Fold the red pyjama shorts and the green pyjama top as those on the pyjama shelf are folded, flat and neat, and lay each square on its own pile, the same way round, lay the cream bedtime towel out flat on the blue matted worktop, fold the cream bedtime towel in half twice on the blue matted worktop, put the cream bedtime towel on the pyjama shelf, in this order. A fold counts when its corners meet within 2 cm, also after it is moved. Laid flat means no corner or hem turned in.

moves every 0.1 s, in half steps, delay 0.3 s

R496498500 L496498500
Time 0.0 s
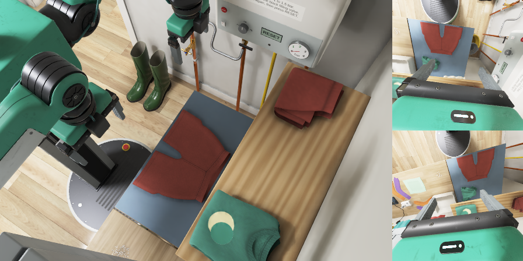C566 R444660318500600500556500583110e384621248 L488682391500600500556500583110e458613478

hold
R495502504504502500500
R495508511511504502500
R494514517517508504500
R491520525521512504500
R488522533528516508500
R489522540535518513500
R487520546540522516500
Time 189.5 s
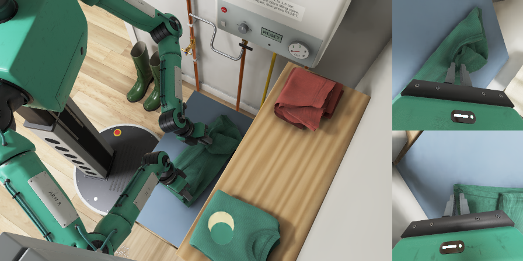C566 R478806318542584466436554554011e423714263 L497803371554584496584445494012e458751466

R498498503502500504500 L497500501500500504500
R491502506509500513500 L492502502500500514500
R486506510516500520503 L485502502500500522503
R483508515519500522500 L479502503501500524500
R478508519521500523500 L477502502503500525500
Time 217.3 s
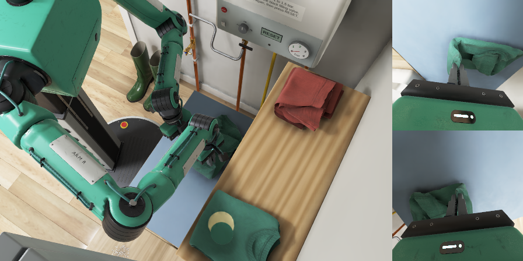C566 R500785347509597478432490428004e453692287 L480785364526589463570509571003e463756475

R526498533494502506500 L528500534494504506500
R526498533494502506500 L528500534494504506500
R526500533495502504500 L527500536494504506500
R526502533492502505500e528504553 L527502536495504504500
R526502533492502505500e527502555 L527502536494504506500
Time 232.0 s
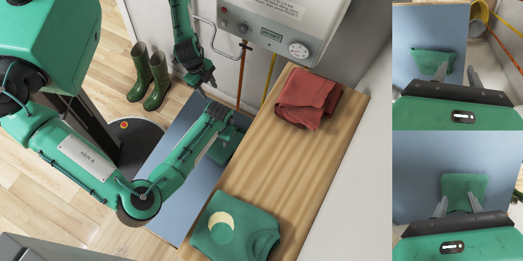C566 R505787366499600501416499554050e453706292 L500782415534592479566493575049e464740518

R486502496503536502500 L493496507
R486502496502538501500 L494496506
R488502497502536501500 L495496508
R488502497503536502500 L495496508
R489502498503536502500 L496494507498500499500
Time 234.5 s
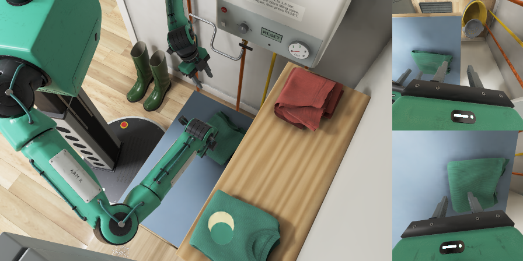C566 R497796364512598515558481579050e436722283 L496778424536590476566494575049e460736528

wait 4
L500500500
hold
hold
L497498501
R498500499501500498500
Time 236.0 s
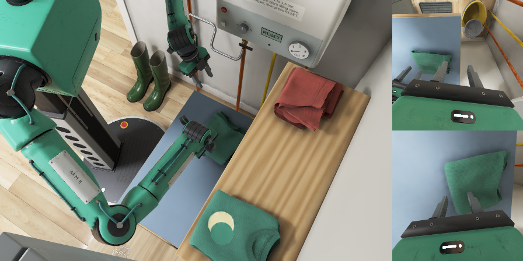C566 R496800364514598516564479574050e434724283 L496778424536590476566494575049e460736528

R498526499501500498500e501506506
R497522501501500498500
R497512501
R497504501
hold
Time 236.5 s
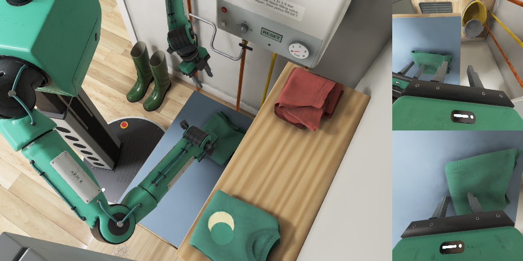C566 R496808364516597518564476573050e433728285 L496778424536590476566493575049e460736528

hold
hold
hold
R500500500
hold
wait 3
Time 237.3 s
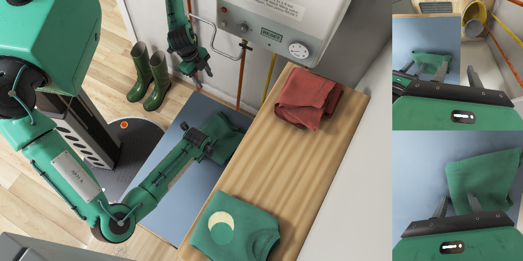C566 R497809364516597518564476573050e432728285 L496778424536590476566493575049e460736528

R501500503501500498494
R505500508501500498487
R505500508
R505500508500500500493
R503500507
R503500507501500498494
R504502505
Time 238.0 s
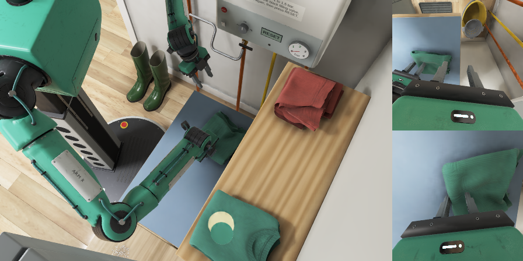C566 R498810366516597519564475573030e433729286 L496778424536590476566493575049e460736528

R504502505501500498493
R503500507
R501502506500500500493
R502502504
R501502503501500498496
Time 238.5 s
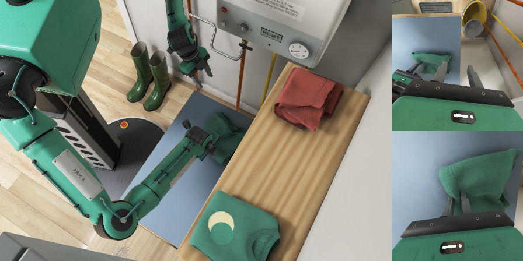C566 R499810367517597519564474573018e434729287 L496778424536590476566493575049e460736528

hold
R499504502
hold
hold
hold
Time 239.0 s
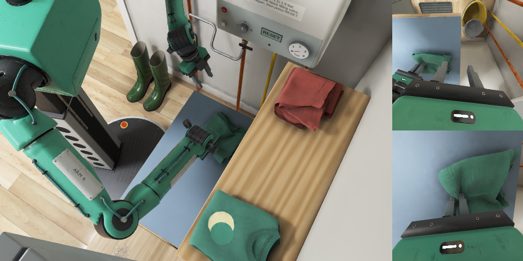C566 R500810368518596520564473572009e434729288 L496778424536590476566493575049e460736528

hold
R498504503
R498504503501500498500
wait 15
R504486509497498505500
R511468516493500507500
R513458520490500508500
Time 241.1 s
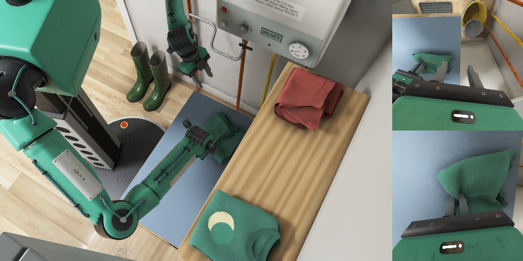C566 R500810368519596520563472572009e434730287 L496778424536590476566493575049e460736528

R513456517490500508500
R511454516490500508500e538476522
R510454514490500508500e538474522
R510454514493500507500e535476523
R512456515493500507500
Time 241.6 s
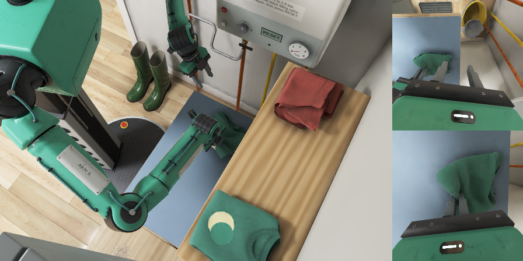C566 R503801372512598514565482574008e440727291 L496778424536590476566494575049e460736528

R512456515493500507500
R512456515493500507500
R510454514492500505500
R509454513492500505500
R506454509494500506500
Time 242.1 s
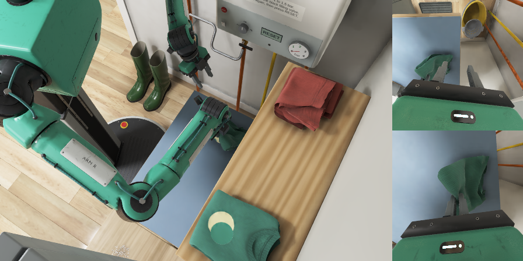C566 R507788376505600506566493575008e450720298 L496778424536590476566494575049e460736528

R503454507494500506500
R499454502495496504500
R494454498499492502500e510472495
R489452495500488500500
R484450495500488500500
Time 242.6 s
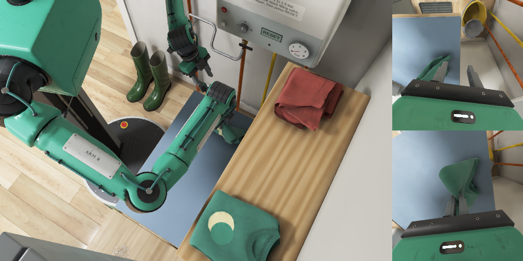C566 R508778379500600500565500576008e455715302 L496778424536590476566494575049e460736528

R481450493500490500500
R480454490500490500500
R487470494
hold
hold
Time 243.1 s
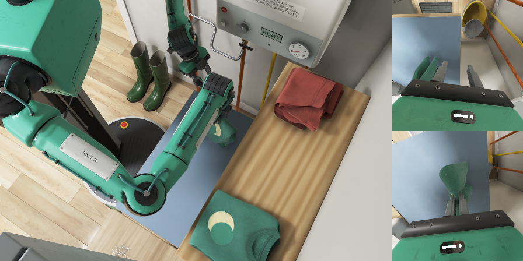C566 R505765377500600500558500582008e456708299 L496778424536590476566494575049e460736528

R498500499
hold
hold
R497498498
R495498497
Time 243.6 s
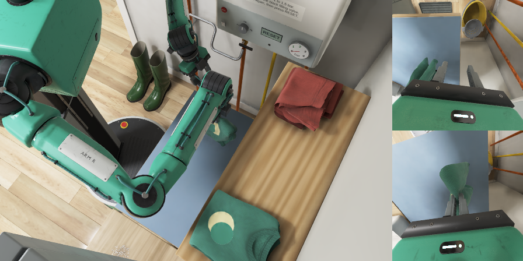C566 R504763377500600500556500583008e456707297 L496778424536590476566494575049e460736528

hold
hold
hold
hold
hold
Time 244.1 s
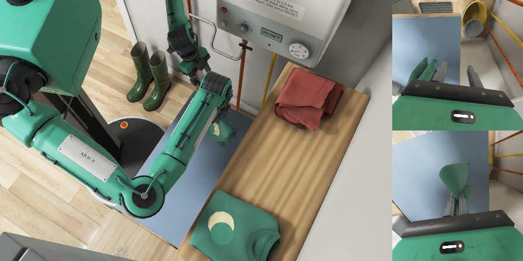C566 R504763377500600500556500583008e456707297 L496778424536590476566494575049e460736528

hold
hold
hold
hold
hold
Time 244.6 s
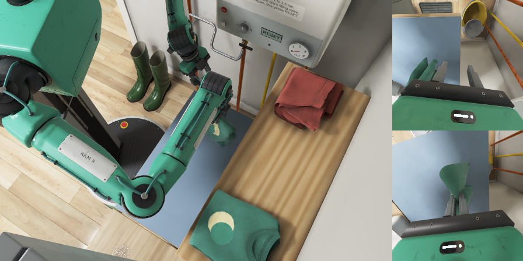C566 R504763377500600500556500583008e456707297 L496778424536590476566494575049e460736528

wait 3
R484476488497486501500
R471454475494474501500
R467444467492470502500
R468444465492470502500
R469444466492470502500e494456475
R471444467492470502500
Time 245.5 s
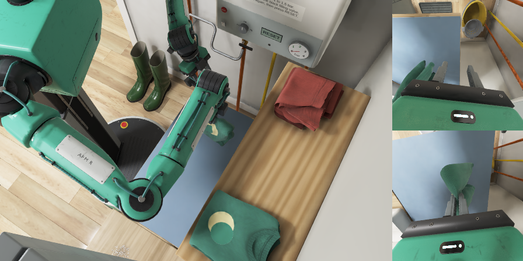C566 R501757373500600497546503589008e455704294 L496778424536590476566494575049e460736528

R471446467492470502500
R472446466492470502500
R470444465491472504500
R472444466491472504500
R473444464492470502500e484442473
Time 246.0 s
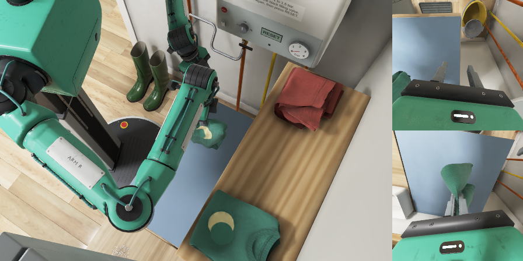C566 R493743364501599489519510598008e453694287 L496778424536590476566494575049e460736528

R473446464492470502500e483432475
R473444464492470502500e479434473
R475446465492470502500e478432479
R476444463491472499500e473440478
R477440462489474495500e469438478
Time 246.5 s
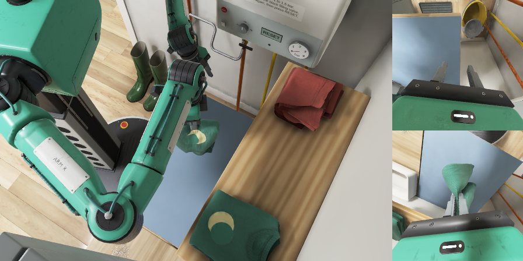C566 R486728355503598482492518598007e448680280 L496778424536590476566494575049e459736528

R476440459487474494500e463434476
R479438456488474492500e457446475
R482438453490474494500e450456471
R485436450487474494500e446448473
R487436449487474494500e443454473
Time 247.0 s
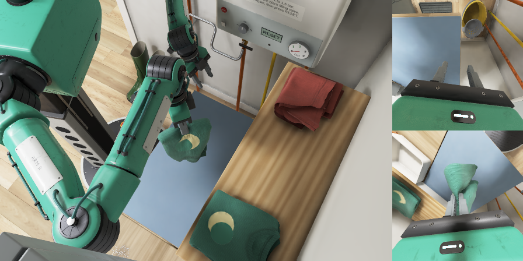C566 R480713344512596474468529590007e440663273 L496778424536590476566494575049e460736528

R489438450488474492500e443474473
R492440450488474492500e443488471
R495444449488474492500e445494475
R498448451487474494500
R500452452487474494500
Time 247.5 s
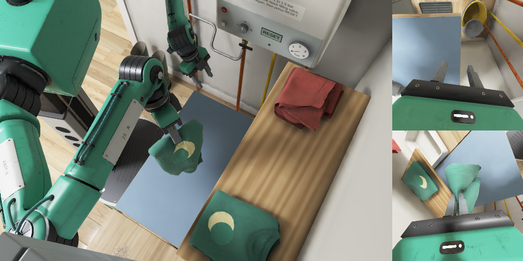C566 R477696329526591468448541575007e421651264 L496778424536590476566494575049e460736528

R500458455488474492500
R504462457487476491500
R507468455488482492500
R514470452488488492500
R522472447489492491500
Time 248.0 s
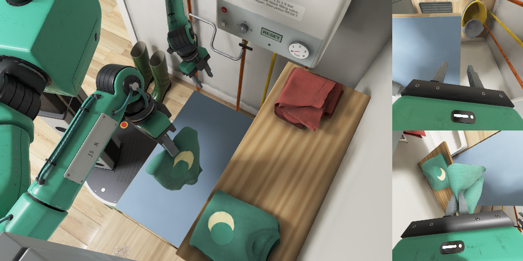C566 R477685318539586467436551557007e410651258 L496778424536590476566494575049e460736528

R528474444489492491500
R534476443488492490500
R537478443488492490500
R540482445489492491500e483504496
R543484447489494491500e490508496
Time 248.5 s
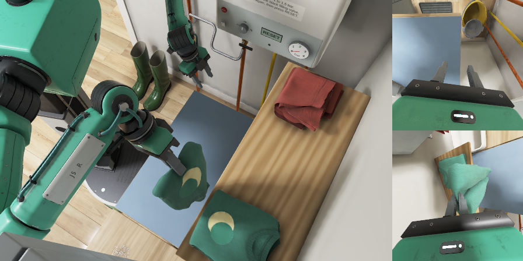C566 R484678304548579463435561545007e400655255 L496778424536590476566493575049e460736528

R545486452488492490500e499516497
R546492458489492491500e506516499
R547494464493496493500e513508501
R545498467495498497500e518500505
R545498470497500498500
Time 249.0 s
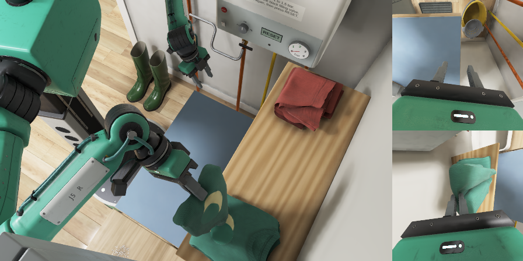C566 R497674288558570459437571533007e396659253 L496778424536590476566493575049e460736528

R544496471497500498500
R544498471497500498500
R545498470497500498500
R545498470
R541498474497500498500
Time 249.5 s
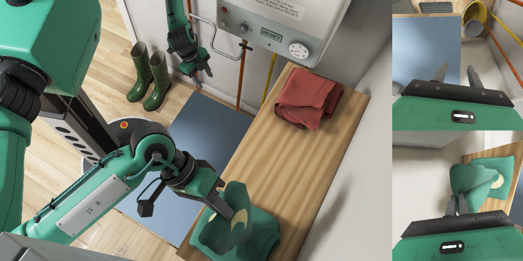C566 R509674280560568458438573530007e400659254 L496778424536590477566493575049e460736528

R522498483
hold
R496496502
hold
hold
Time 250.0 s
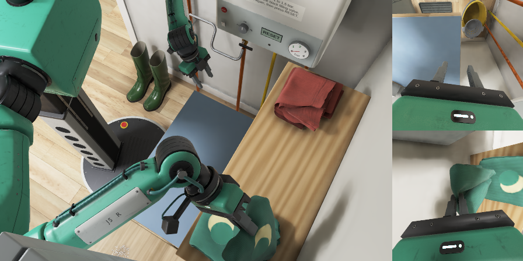C566 R519674273560567456439574529007e405659255 L496778424536590477566493575049e460736528

hold
R500498504
R498496506
hold
R498496503
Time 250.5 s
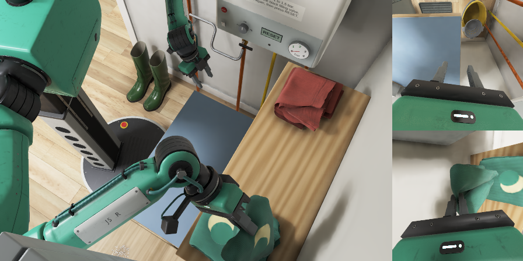C566 R519674273560567456439574529007e405659255 L496778424536590477566493575049e460736528

hold
hold
hold
hold
hold
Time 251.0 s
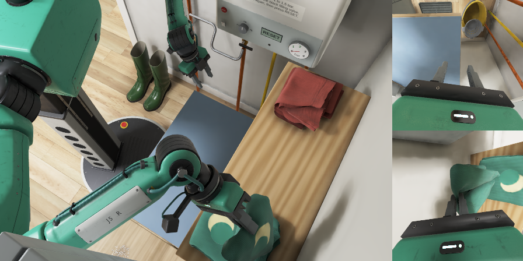C566 R519674274560567456439574529007e406659255 L496778424536590477566493575049e460736528

hold
hold
hold
hold
hold
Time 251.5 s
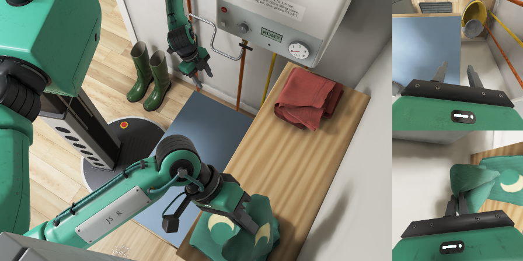C566 R519674274560567456439574529007e406659255 L496778424536590477566493575049e460736528

hold
hold
hold
hold
hold
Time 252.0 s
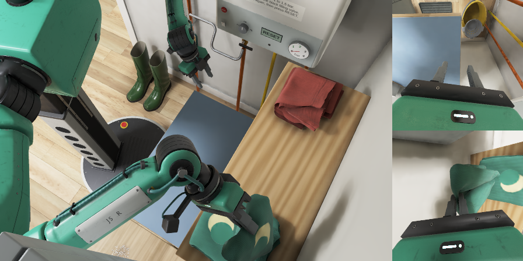C566 R519674274560567456439574529007e406659255 L496778424536590477566493575049e460736528

hold
hold
hold
hold
hold
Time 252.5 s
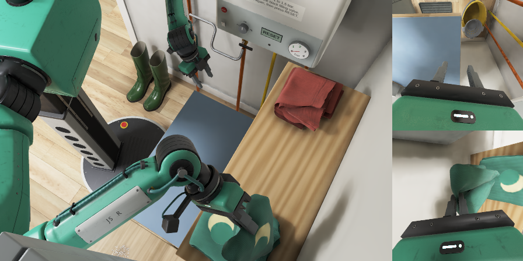C566 R519674274560567456439574529007e406659255 L496778424536590477566493575049e460736528

hold
L497498501e495508497
Le478528490
Le462546485
Le455552481
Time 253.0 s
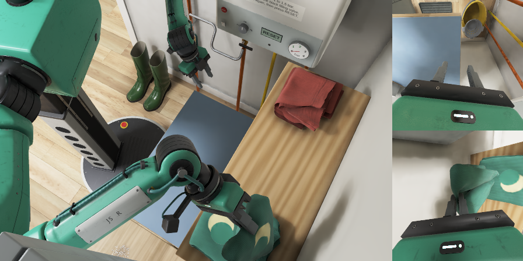C566 R519674274560567456439574529007e406659255 L496778424536590477566493575049e460736528

L497498501e455552478
Le453550473
Le460544474
hold
hold
